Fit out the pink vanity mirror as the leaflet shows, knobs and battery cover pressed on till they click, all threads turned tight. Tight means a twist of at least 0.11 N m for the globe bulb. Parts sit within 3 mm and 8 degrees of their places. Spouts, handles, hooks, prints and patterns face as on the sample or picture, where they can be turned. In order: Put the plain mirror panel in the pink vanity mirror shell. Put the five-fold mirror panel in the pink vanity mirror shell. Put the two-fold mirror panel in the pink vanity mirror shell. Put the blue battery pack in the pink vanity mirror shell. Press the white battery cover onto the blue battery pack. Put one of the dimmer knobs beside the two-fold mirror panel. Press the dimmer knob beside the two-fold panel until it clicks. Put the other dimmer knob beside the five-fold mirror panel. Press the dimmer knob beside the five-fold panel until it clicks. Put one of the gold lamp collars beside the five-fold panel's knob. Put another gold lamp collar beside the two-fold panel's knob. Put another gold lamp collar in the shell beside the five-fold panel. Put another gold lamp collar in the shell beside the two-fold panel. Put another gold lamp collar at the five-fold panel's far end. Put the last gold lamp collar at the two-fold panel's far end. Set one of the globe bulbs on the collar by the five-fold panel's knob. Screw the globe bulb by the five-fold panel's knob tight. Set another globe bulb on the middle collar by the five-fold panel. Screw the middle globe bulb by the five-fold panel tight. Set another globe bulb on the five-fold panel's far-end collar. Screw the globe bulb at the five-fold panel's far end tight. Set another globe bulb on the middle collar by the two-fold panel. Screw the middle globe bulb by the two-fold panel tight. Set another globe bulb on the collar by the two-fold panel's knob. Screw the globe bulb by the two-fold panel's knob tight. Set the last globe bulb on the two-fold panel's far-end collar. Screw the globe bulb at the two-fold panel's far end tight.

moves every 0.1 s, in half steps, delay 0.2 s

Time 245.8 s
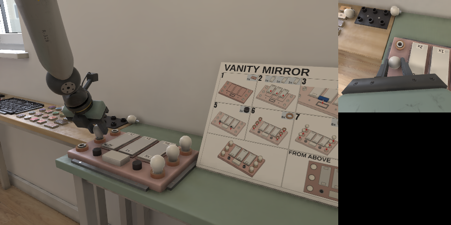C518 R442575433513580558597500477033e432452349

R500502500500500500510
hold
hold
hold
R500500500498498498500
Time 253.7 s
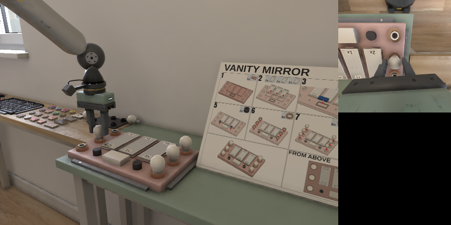C518 R442577432500600500406500533042e380460400

R500500500500392500500
R500500500500392500500
R502500500500392500500
R500500500500392500500
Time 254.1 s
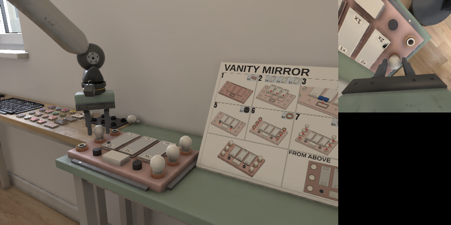C518 R442577432500600500410500456042e387455395

R500500500500392500500
R500498500500392500500e525492481
R500500500500392500500
R500500500500392500500
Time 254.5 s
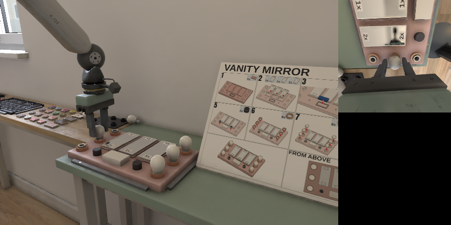C518 R442577432500600500471500404042e394453390

R500500498500392500500
R500500500500392500500
R500500500498392500500
R500500500500392500500
